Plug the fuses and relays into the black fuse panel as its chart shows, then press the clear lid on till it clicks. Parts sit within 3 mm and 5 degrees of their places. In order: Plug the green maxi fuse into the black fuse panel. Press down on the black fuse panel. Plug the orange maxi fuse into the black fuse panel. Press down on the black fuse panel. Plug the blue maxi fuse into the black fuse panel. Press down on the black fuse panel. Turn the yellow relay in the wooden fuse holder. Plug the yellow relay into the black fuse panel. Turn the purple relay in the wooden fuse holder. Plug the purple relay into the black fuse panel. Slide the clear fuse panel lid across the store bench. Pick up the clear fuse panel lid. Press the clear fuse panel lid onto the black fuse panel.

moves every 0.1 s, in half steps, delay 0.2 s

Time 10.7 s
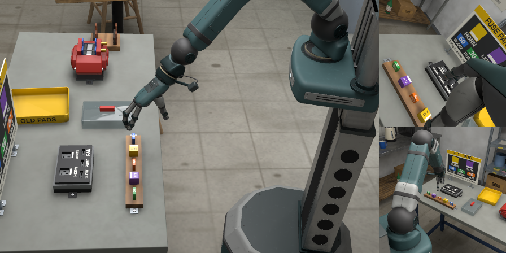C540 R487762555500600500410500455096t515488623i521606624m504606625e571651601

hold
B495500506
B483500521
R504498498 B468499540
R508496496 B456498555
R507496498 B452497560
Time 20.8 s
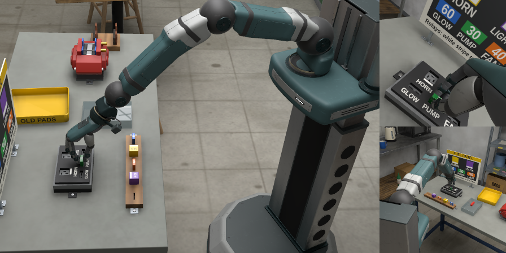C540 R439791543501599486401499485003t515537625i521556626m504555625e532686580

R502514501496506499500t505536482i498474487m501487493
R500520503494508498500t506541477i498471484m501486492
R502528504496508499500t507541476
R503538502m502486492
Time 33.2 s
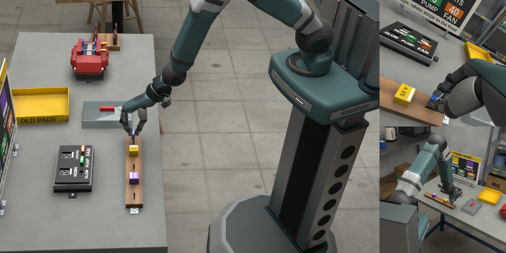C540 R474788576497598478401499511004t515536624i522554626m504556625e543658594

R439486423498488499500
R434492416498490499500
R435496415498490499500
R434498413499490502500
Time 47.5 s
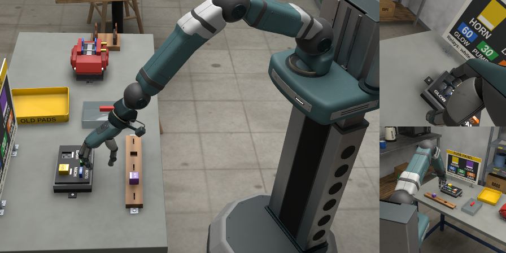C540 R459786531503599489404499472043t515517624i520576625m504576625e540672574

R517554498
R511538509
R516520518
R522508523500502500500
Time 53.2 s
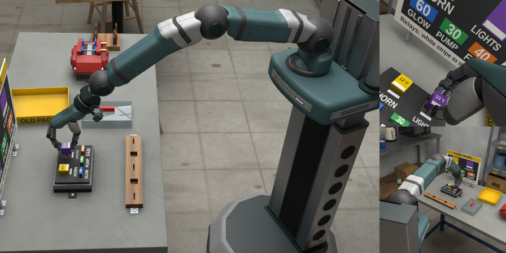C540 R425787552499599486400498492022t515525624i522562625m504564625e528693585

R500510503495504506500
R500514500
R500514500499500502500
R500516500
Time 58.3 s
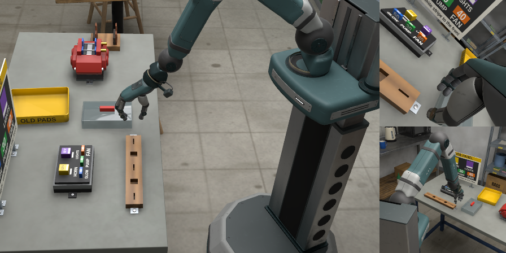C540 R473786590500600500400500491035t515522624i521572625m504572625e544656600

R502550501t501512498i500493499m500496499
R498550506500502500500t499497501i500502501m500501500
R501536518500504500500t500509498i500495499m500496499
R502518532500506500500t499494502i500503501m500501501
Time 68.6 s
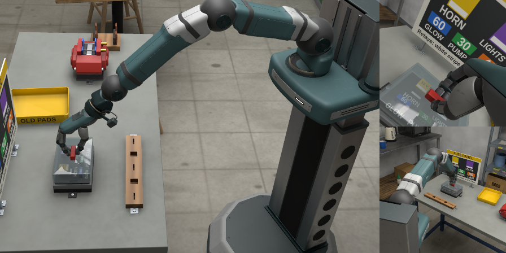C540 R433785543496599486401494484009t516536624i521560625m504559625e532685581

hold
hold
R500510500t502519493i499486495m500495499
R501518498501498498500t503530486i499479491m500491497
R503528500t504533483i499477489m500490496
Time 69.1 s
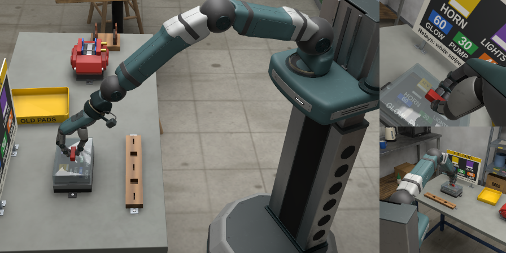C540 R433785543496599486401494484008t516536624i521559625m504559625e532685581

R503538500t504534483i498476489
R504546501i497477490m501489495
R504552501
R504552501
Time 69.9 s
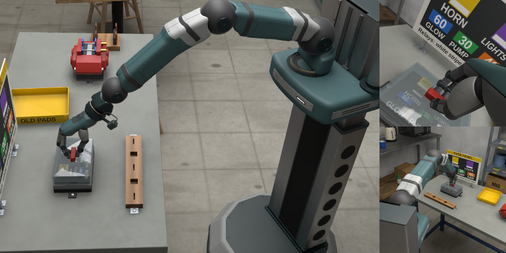C540 R433786544494599486402492484007t518536623i525559625m505558624e531687581

R498494499
R500492497
R500492497
hold
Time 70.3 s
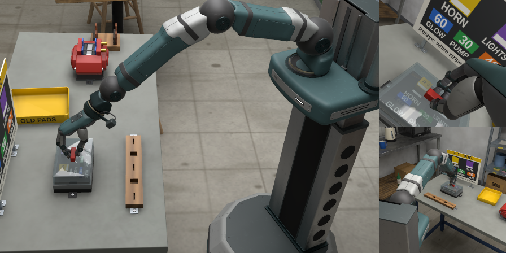C540 R433786544497599487401495484007t518536624i525559625m505558624e532686581

hold
R501496496t501519493i497489496m500494498
Rt500501500i500500501m500500501
R501486496502498501500t500498500i501502500m500502500
R501470496506494499500t500497499i501504499m500504499
R506450499508492499500t500491499i500510499m500511499
R511440506510490498500t499478500i499522500m500522500
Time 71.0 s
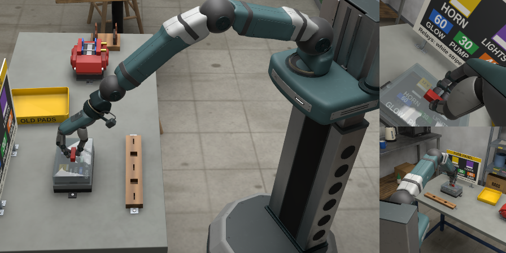C540 R433785543497599487402494483011t518533624i525560626m505559626e532685581

R527440517510490498500t498480501i497519501m499520501
R544444528510492498500i497512500
R560450538507494498500i497504500
R566454543507496498500t499498500
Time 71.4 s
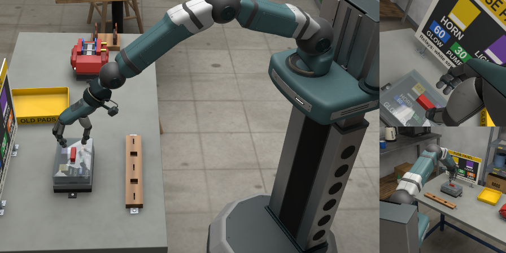C540 R436772545498600494403497476052t516514624i524581626m505580625e537672583

R567458544
R564462541505498497500
R552470534
R535480523504498498500
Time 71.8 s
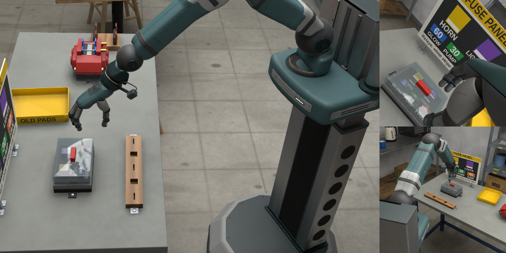C540 R448764553499600498404498473057t515511624i522583626m504583625e544660586

R518490512
R506498505501500498500
hold
hold
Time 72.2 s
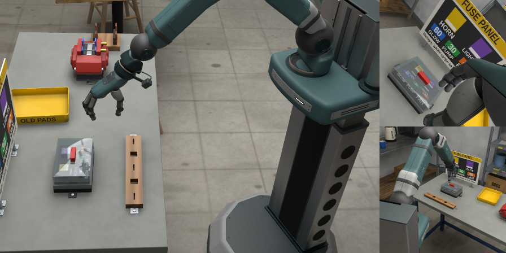C540 R456759558499600500404499472057t515510624i521583626m504583625e550652589

hold
hold
hold
hold
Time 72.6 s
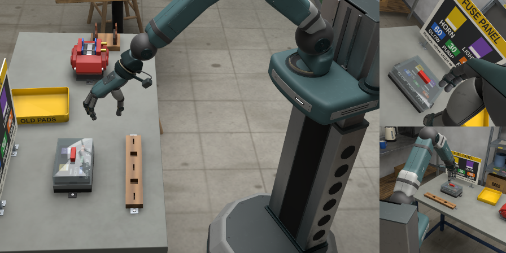C540 R456759558500600500404500472057t515510624i521583626m504583625e550652589

hold
hold
hold
hold
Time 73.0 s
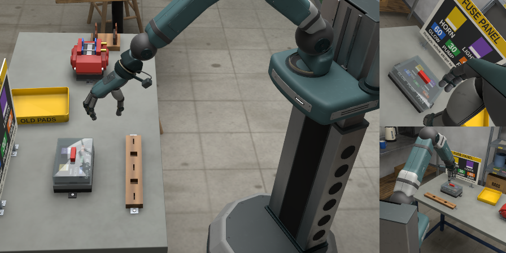C540 R456759558500600500404500472057t515510624i521583626m504583625e550652589

hold
hold
hold
hold
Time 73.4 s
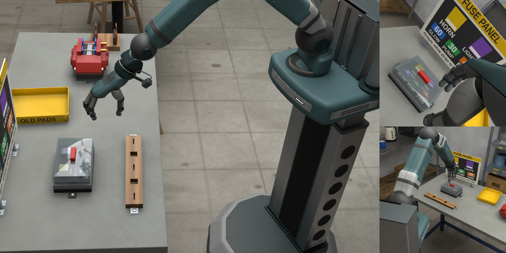C540 R456759558500600500404500472057t515510624i521583626m504583625e550652589

done
